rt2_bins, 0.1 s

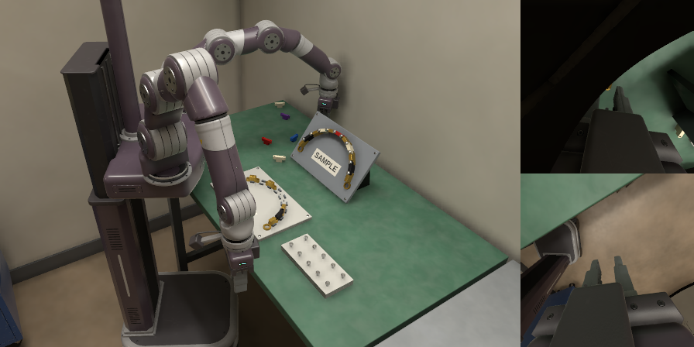R 249 -480 952, 0 0 -100, 22 -97 0, 26. L 577 325 905, -1 0 -100, -37 -93 0, 27. Base. Camera 267 -1169 1753, 4 81 -59, 100 -4 1

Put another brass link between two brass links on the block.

0 128 128 128 128 128 128 186 129 128 127 128 128 128 183 128 128 128
